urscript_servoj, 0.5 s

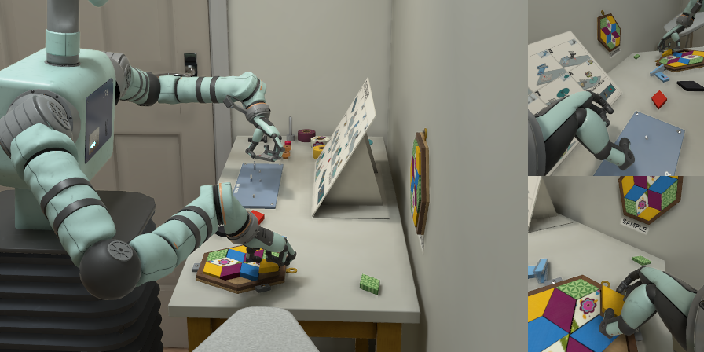R joints 42 50 -53 120 52 -73 104, 446 -86 30, -8 44 -89, 100 0 -9, 20, tips 13 17 91, 14 61 92, 5 37 56. L joints 1 71 5 107 125 -75 7, 395 360 94, -20 -37 -91, -87 49 0, 31, tips 13 -9 91, 13 -69 91, 5 -37 62. Torso joints 246. Base. Camera 563 -1456 705, -9 94 -34, 100 8 -2
servoj([0.7291, 0.8812, -0.9235, 2.1028, 0.9157, -1.2665, 1.8188]) # right
rq_move(193) # right
set_thumb([0.013, 0.017, 0.091]) # right
set_index([0.014, 0.061, 0.092]) # right
set_middle([0.005, 0.037, 0.056]) # right
servoj([0.0115, 1.2311, 0.0880, 1.8600, 2.1742, -1.3055, 0.1305]) # left
rq_move(156) # left
set_thumb([0.013, -0.009, 0.091]) # left
set_index([0.013, -0.069, 0.091]) # left
set_middle([0.005, -0.037, 0.062]) # left
set_torso([0.246])
set_base([0.000, 0.000, 0.0000])

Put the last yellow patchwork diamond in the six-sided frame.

servoj([0.7078, 0.8756, -0.9293, 2.0824, 0.8873, -1.2220, 1.7885]) # right
rq_move(204) # right
set_thumb([0.013, 0.019, 0.090]) # right
set_index([0.014, 0.058, 0.091]) # right
rq_move(157) # left
set_base([0.000, 0.000, 0.0004])
